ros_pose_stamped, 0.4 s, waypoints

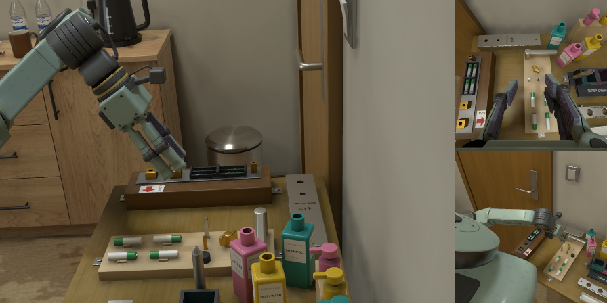R 611 -138 185, 51 -16 -84, -28 -96 1, 51. Base. Camera 550 -1076 610, 15 90 -41, 98 -20 -8
pose: {position: {x: 0.6110, y: -0.1379, z: 0.1846}, orientation: {x: 0.951, y: -0.133, z: 0.277, w: 0.045}}
gripper: {position: 0.0514}
base: {forward: 0.0000, left: 0.0000, turn_left: 0.000}

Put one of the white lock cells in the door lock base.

pose: {position: {x: 0.6123, y: -0.1383, z: 0.1747}, orientation: {x: 0.958, y: -0.119, z: 0.257, w: 0.032}}
gripper: {position: 0.0180}
